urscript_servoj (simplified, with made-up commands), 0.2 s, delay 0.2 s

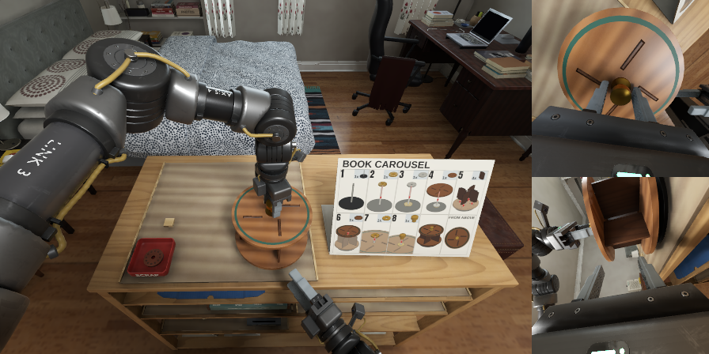R joints 12 33 -88 110 44 0 -72, 378 -25 120, 73 68 1, 1 -1 -100, 60. L joints 97 2 -115 82 -66 10 -68, 544 48 185, 0 0 -100, -85 -52 0, 42. Torso joints 930. Camera 130 10 736, 68 9 -73, 13 -99 0
right: servoj([0.2164, 0.5693, -1.5368, 1.9114, 0.7674, -0.0020, -1.2614])
right: rq_move(116)
left: servoj([1.6888, 0.0423, -2.0111, 1.4287, -1.1509, 0.1788, -1.1913])
left: rq_move(158)
set_torso([0.930])

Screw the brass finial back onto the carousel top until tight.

right: servoj([0.2160, 0.5688, -1.5369, 1.9084, 0.7677, 0.0005, -1.2599])
left: servoj([1.6476, 0.0588, -1.9358, 1.4205, -1.2219, 0.1249, -0.1771])
